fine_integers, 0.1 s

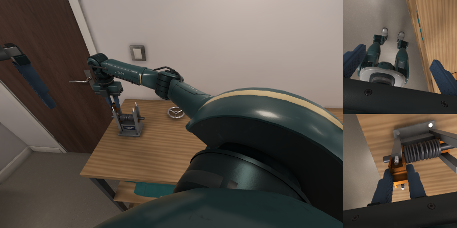R 604 -320 179, 0 0 -100, -85 -53 0, 24. L 348 -31 445, 0 0 -100, 0 -100 0, 110. Base. Head -54 41. Camera 75 -67 572, 44 -61 -66, -81 -58 0
60368,-31974,17856,27421,-15299,-17,2373,34825,-3085,44525,31397,7,44,11000,0,0,0,-9470,7217

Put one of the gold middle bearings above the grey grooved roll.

60381,-31977,15856,27401,-15268,-187,927,35086,-3187,44444,31407,8,7,11000,-6,-1,-2,-9463,7212
